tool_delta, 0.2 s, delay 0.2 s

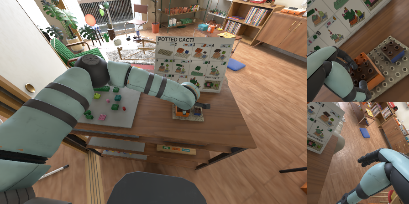R 410 120 252, -4 100 -7, 53 8 85, 81, tips 13 -10 103, 18 89 104, 3 90 105. L 146 448 311, 12 99 -12, -11 -11 -99, 17, tips 14 -18 91, 14 -58 92, 5 -38 53. Base. Head 7 43. Camera 497, -1 78 63, 100 2 0

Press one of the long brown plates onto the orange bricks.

R500500500t500500500 L498499501500500500485t499497498i501506498m500500501 B500500500 E500500
